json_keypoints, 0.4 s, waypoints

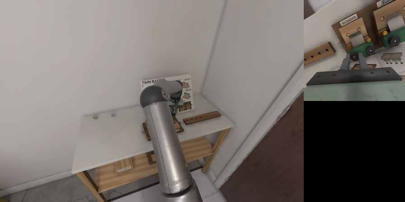R 596 -227 79, 0 0 -100, 33 94 0, 25. Base. Camera 16 123 678, 77 -25 -59, -31 -95 0
{"arm": {"points": [596.5, -226.9, 198.8, 588.8, -247.9, 78.7, 603.5, -205.4, 78.8]}, "base": [0.0, 0.0, 0.000]}

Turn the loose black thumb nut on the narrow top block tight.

{"arm": {"points": [596.5, -226.7, 198.8, 586.3, -254.7, 78.8, 606.0, -198.1, 78.8]}}
